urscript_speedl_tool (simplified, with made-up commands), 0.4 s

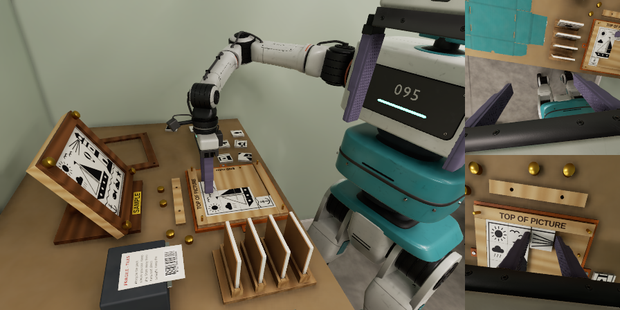R -51 501 634, 3 100 -9, -24 9 97, 53. L 220 154 314, 0 100 0, -52 0 86, 128. Base. Camera 1391, 2 53 85, 100 -5 0

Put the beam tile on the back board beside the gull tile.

right: speedl(in_tool([0.003, -0.015, 0.001, 0.00, 0.00, 0.00]), a=5)
right: rq_move(149)
left: speedl(in_tool([0.000, 0.000, 0.000, 0.00, 0.00, 0.00]), a=5)
left: rq_move(0)
set_base([0.000, 0.000, 0.000])
